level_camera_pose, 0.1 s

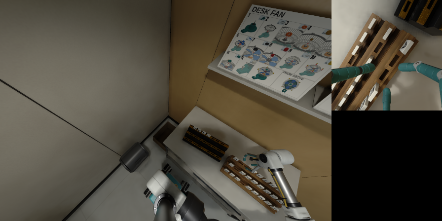R 627 939 128, 0 100 1, 60 0 80, 49, tips 0 -31 200, 27 15 200, -27 15 199. Base. Camera 1126, 0 83 56, 100 1 0
R657735282500600501560500580049t500500500i500500500m500500500 B500500500

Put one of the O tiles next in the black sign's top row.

R669735268500600500562500579049t500500499i499500499
